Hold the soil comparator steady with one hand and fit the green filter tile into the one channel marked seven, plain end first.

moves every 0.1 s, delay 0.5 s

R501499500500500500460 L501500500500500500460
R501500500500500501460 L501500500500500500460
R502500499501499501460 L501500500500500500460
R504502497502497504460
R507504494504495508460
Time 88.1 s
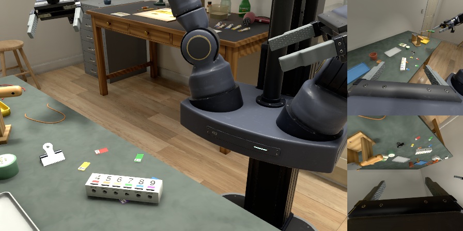C527 R422550469507546412599487501110e489491516 L540539381408538510512504599110e632489438

R511508490507491513460 L501499501500500500467
R516512486509486518471
R519515483512482522500
R522518480514478525500
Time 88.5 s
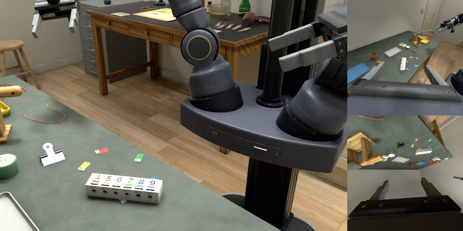C527 R422551468507547412599488502080e489491516 L540539381408538510512504599106e632489438

R523519478515475526500
R523519478514474525500
R523518479514473523500 L500500500
R523518479514472521500 L500501500
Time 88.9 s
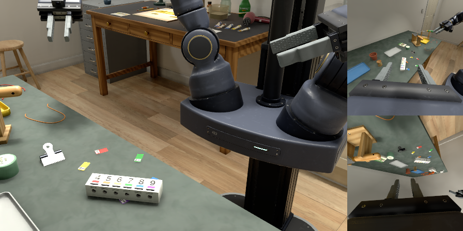C527 R427555464509557419598508517030e492490516 L540539381408538510512504599068e632489438

R523519478514470519500 L497505500
R523520478514468517500 L493510501500500499500
R524520477515466516500 L487517501500501497500
R523519478514467514500 L481525501500501496500
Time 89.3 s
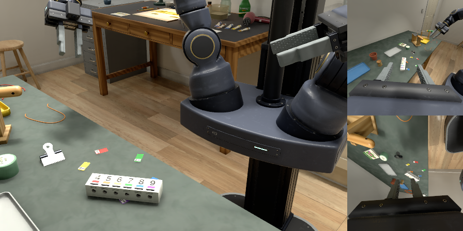C527 R436563455511576436578533552030e497488515 L540539381408538510512504599066e632489438

R524519478514466512500 L475534501500501495500
R523520478514465509500 L470540502500500494500
R523520478514464507500 L468543502500500493500
R522519478514464505500 L467545502500501492500
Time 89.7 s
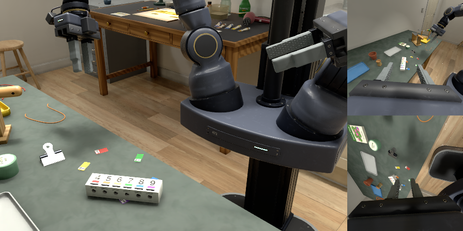C527 R445571446512590458538535586030e496489515 L538542381408539510512504599066e631489436

R523519478514464503500e463519465 L466546501500501492500
R523519478514465500500 L467544501499501493500
R524520478514464498500 L467545502499501493500
R524519478514464496500 L467545501499500493500
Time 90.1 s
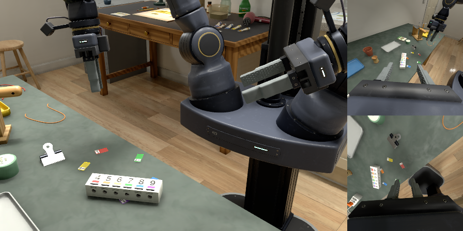C527 R454579436512598483487519597030e486491510 L527557381412546511514502599066e626488425

R523519480513466494500 L469542501500500494500
R522519481513467492500 L471539502500500495500
R520521483512471492500 L474533502500500496500
R517522487510476493500 L478527503
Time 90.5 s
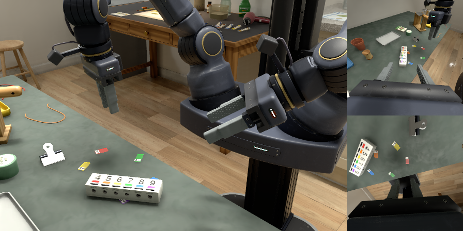C527 R464587427511599509440500580030e471499496 L513576382418555513516501599066e614491407

R513522492507482494500 L484521503499500499500
R509521496505488495500e495521478 L490515502
R505517500503494497500e495515488 L494507501
R503514503501497499500e496510494 L497503501500500500500
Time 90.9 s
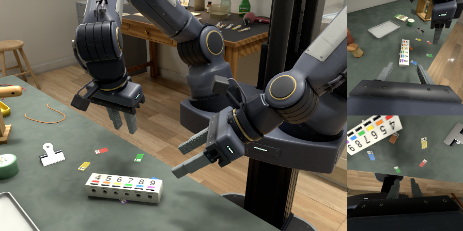C527 R473595418510594533409495541030e463510474 L500593382423562513517499599066e598498392

R501509503
R501505502 L500500501
hold
hold
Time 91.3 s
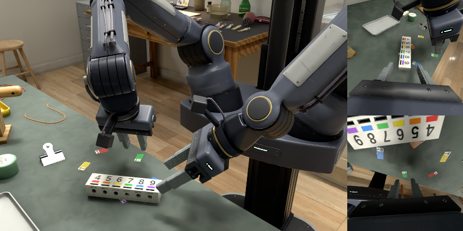C527 R477604415508589545402500519030e461520461 L494601383424563513517500599066e591505384

hold
hold
hold
hold
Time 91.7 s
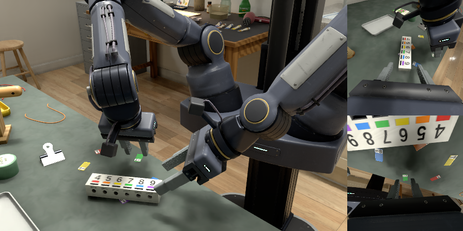C527 R478608416508589545401500517030e460522459 L493602383424563513517500599066e590506383

hold
R501499501 L501499501
L501499502
hold
R500499501 L501499501
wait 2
R501500501 L500500501
R501501502 L499502501
R501504503 L497505501
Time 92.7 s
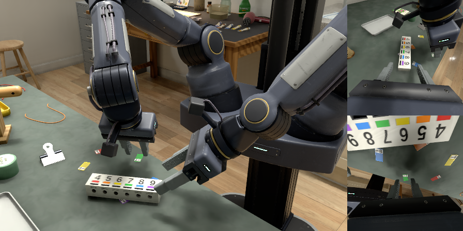C527 R478608416508589545401500517030e460522459 L493602383424563513517500599066e590506383

R500508505 L494509502
R500510505 L492513502500500499500
R500509503 L490515503
R501506502 L491512503
R501504501 L494509502
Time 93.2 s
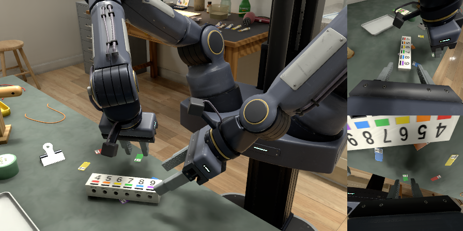C527 R478608416508589545401500517030e460522459 L493602383424563513517500599066e590507383

L498505501
L499503501
hold
hold
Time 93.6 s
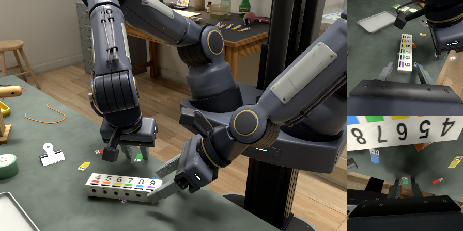C527 R478612418508589545401500517030e460523459 L489608384424564513517499599066e586511379

R500500501500500500483 L501499501500500500469
hold
hold
hold
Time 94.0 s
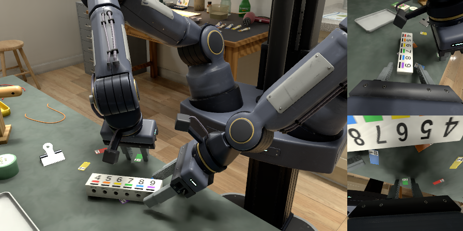C527 R478613418508589545401500517030e459524459 L488610384424564513517499599066e586515376

hold
R501500501500500500496
hold
L500499501500500500493
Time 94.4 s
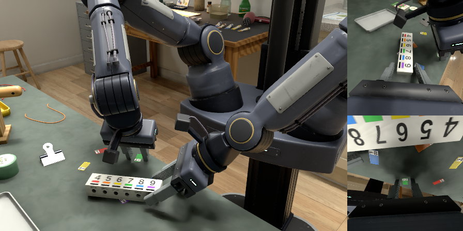C527 R478613418508589545401500517029e459524459 L488610384425564513517499599050e585515376

hold
hold
hold
hold
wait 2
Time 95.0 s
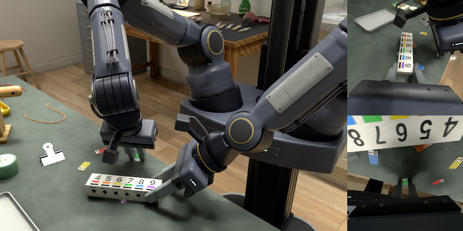C527 R478613418508589545402500517014e459524459 L488610384425564514517499599040e585515376

R501498501
R501496501 L501499500500500501504
R501489500
R500483499499500500500
R500477496496500499500
R500475494492499497500
R500476490486499494500
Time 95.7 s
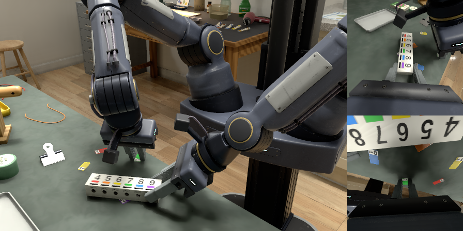C527 R478613418508589545402500517014e459524459 L487610384425564514517499599040e585515376

R499479486480499492500e492489532
R500486483474499491500e489493537
R499491479470500490500
R500494478468502491500
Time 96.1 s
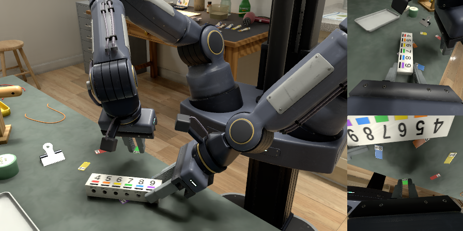C527 R478606417509590542401502517014e460520461 L488610384424564514517499599040e586515375

R499494476467504493500
R500494476468506497500 L501499501
R499495477469508501500
R500495477470509506500
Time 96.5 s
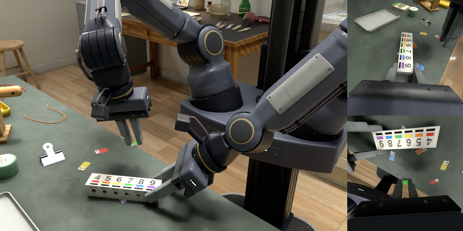C527 R478598410519597513402517512014e458515474 L488610384424564514517499599040e586515375

R499496478472509508500
R501496484480507508500
R501498490488505506500
R501498494492503505500
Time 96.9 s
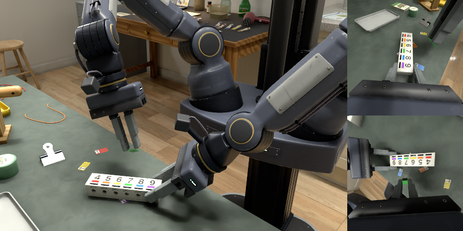C527 R477596400526592469405529507014e455514490 L488610384424564514517499599040e586515375

R501499495493503504500
R501500495493503504500
R502500495493502505500
R502499495493502505500
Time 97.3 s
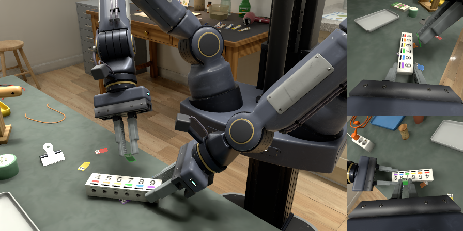C527 R477595393512578438403522509014e460508495 L488610384424564514517499599040e586515375

R501497494492503505500
R500498492490504507500
R498500491488505510500
R498501490487505512500
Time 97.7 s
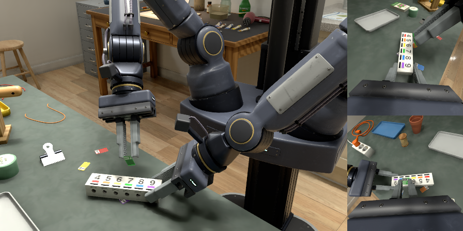C527 R477595390505571430402518511014e468502490 L488610384424564514517499599040e586515375

R497504491489504511500
R498509493491504509500
R499512497494503506500
R501511499497501503500
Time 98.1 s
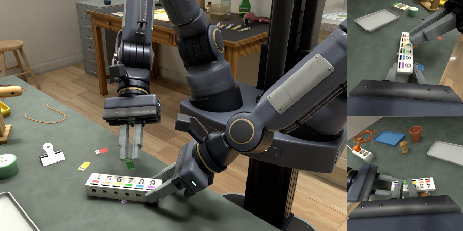C527 R477595387497562422401511513014e483494479 L488610384424564514517499599040e586515375

R501508500e501507486 L500499501
R501506500e501505491
hold
R500501501
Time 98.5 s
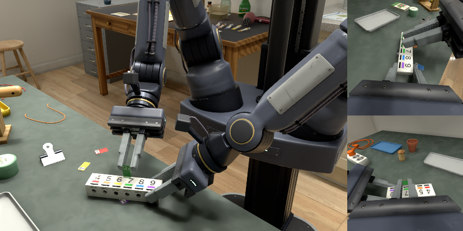C527 R476597383485549414402500518014e492496464 L488610384424564514517499599040e586515375

hold
hold
hold
hold
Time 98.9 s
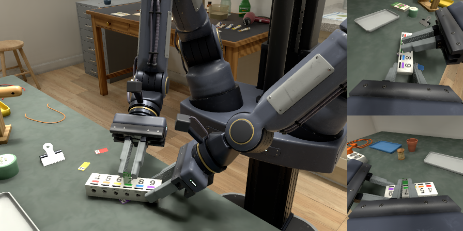C527 R477601383484547413402498518014e493498458 L488610384424564514517499599040e586515375

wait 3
R500500501
R500501501
R500502501
R500502501
R500502501499500501500
R500503500
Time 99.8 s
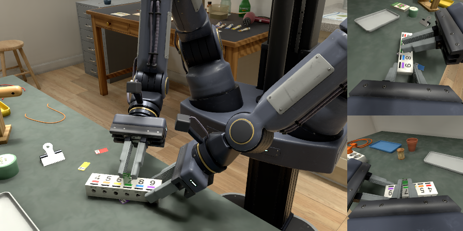C527 R476601383484547413402498518014e493499457 L488610384424564514517499599040e586515375

R501504501501500500500
R501503501504500499500
R501502501508500498500
R501502501513500498500
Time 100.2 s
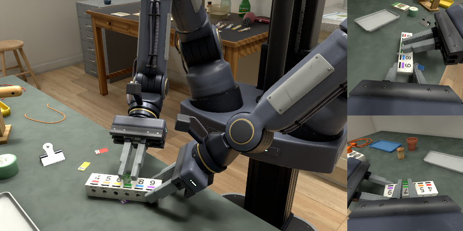C527 R476602383484547413402498518014e493499457 L488610384424564514517499599040e586515375

R501501502516499497500
R501500502518499496500
R501500503519500496500
R501500502519500497500
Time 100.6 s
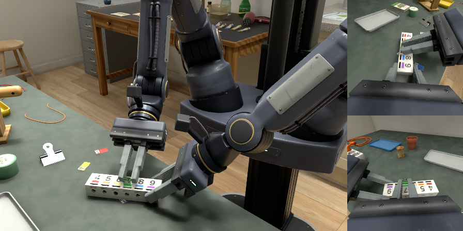C527 R476603383484549414402498518014e493500456 L488610384424564514517499599040e586515375

R501501502519500497500
R500501502518500496500
R500501502519500496500
R500501502518500496500
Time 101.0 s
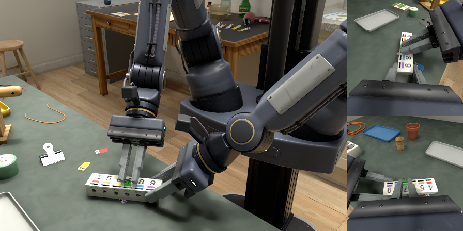C527 R476604383487566426401498516014e494496462 L488610384424564514517499599040e586515375

R501501502519500497500
R501502502519500497500
R501499501499500500500
R500499500
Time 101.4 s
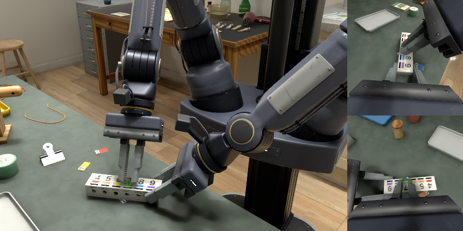C527 R476605384490584446401499516014e491496465 L488610384424564513517499599040e586515375

hold
hold
hold
hold
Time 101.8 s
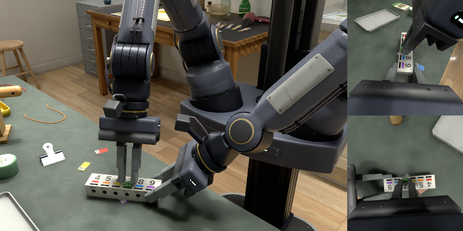C527 R476605384494595471401499516015e488499461 L488610384424564513517499599040e586515375

hold
R501499501501500500500
R501499501502500500500
R500500501504500500500
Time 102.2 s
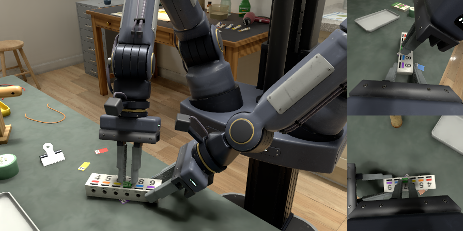C527 R476605384493593463401499516014e488498463 L488610384424564513517499599040e586515375

R500500501507500499500
R500501501509500498500
R501501501510500498500
R501501501510500498500
R501501501509500498500
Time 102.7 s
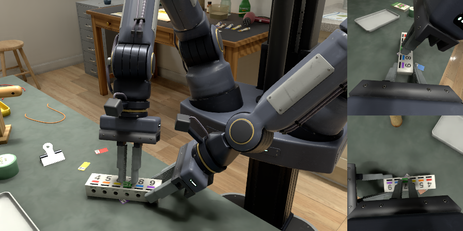C527 R476605384493594465401499516014e488498463 L488610384424564513517499599040e586515375

R501501501507500499500
R500501501505500499500
hold
hold
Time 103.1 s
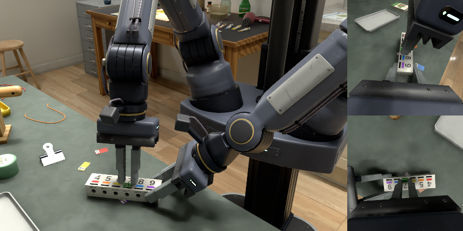C527 R476605384496597478401499516015e487500460 L488610384424564513517499599040e586515375

hold
R500500500500500500516
hold
hold
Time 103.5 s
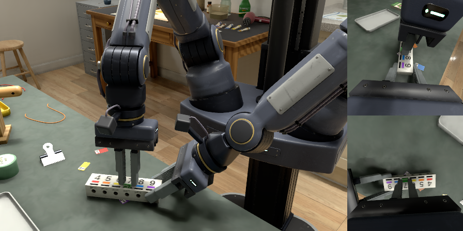C527 R476606384498599487401500516014e487502456 L488610384424564513517499599040e586515375

hold
hold
hold
hold
R501497501
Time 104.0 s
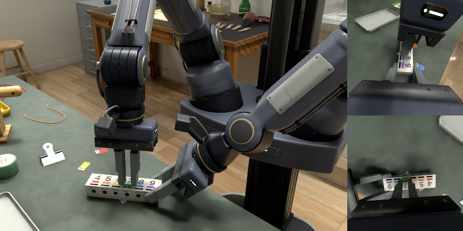C527 R476606384498599487401500516021e487503456 L488610384424564513517499599040e586515375

R501494502 L500499501500500500526
R501488502499500501500
R501483503497500501500
R501478506493500501500
R502475510490500501500 L501499501
R502474513487500502500 L503498501
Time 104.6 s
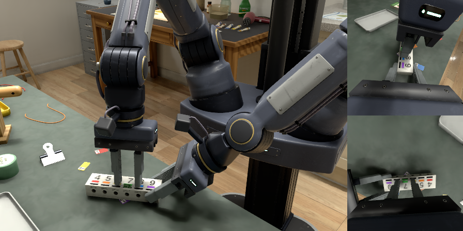C527 R476606384498599487401500516030e487503456 L488610384424564514517499599040e586515375

R503474515485500503500 L506495500
R503474516484500503500 L511489499
R503474515484500502500 L516481498
R503476514485500502500 L522472497
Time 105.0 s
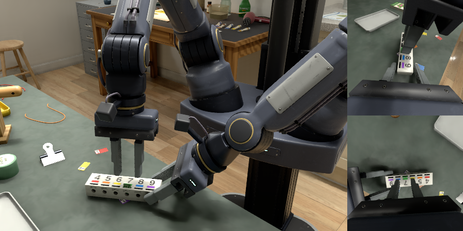C527 R477600385497598482401500516030e488499461 L487610384424564514517499599056e585515376

R502481511488500502500 L525466496
R502488507492500501500 L526464496
R501494503 L523468497
R500498502499500500500 L515477498
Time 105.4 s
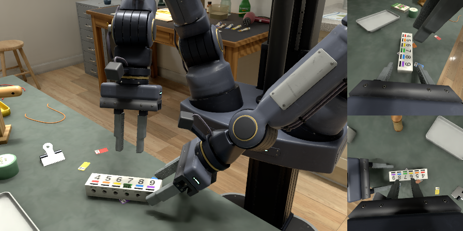C527 R477589391493593463401499516030e490492477 L490608383424564514517499599066e587512377

R500498501 L508487499
L503496500
hold
L501499501
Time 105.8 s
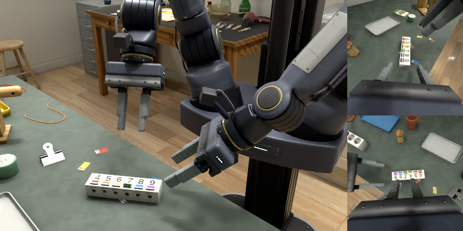C527 R478581395491585447401500516030e491489491 L499595382424564513517499599066e594500390

hold
hold
hold
hold
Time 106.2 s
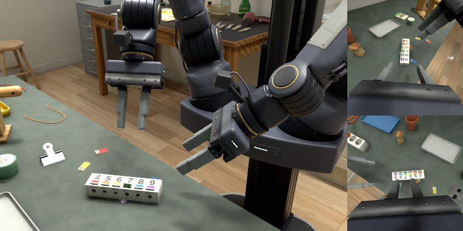C527 R478581395491584447401500516030e491489492 L503589381424564514517499599066e598496396

hold
hold
hold
hold
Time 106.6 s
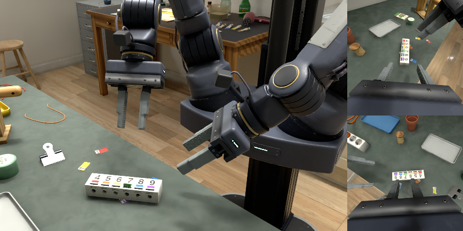C527 R478581395492584447401500516030e491488492 L504589381424564514517499599066e599496396

hold
hold
hold
hold
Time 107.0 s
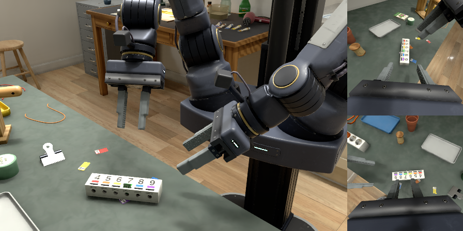C527 R478581395492584447401500516030e491488492 L504589381424564514517499599066e599496396

hold
hold
hold
hold
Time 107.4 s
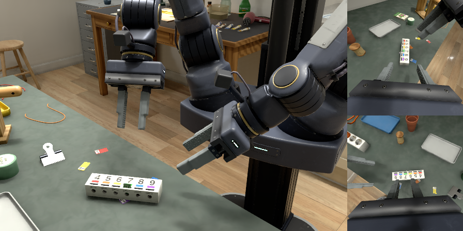C527 R478581395492584447401500516030e491488492 L504589381424564514517499599066e599496396

done
